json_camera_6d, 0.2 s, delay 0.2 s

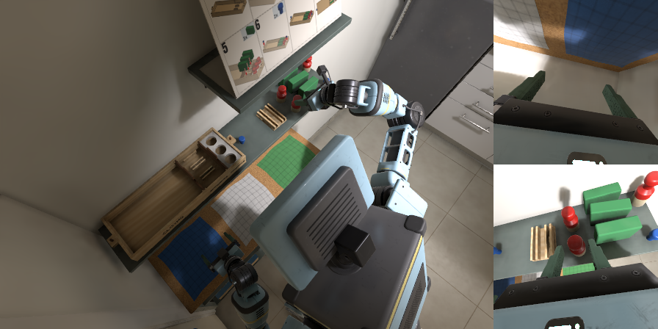R 207 -245 1031, -47 -13 87, 71 -65 28, 46. L -123 323 1098, -56 -26 79, -70 65 -28, 110. Base. Camera 1978, -4 -44 -90
{"right": {"position": [0.207, -0.245, 1.031], "rotation": [-0.528, -0.752, -0.395, 0.710, -0.646, 0.281], "gripper": 0.046}, "left": {"position": [-0.123, 0.323, 1.098], "rotation": [0.443, 0.712, 0.545, -0.702, 0.653, -0.283], "gripper": 0.110}, "base": [0.000, 0.000, 0.000]}

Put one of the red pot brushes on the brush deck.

{"right": {"position": [0.194, -0.249, 1.053], "rotation": [-0.522, -0.754, -0.398, 0.711, -0.643, 0.286], "gripper": 0.046}, "left": {"position": [-0.123, 0.323, 1.098], "rotation": [0.443, 0.712, 0.545, -0.702, 0.653, -0.283], "gripper": 0.110}, "base": [0.000, 0.000, 0.000]}
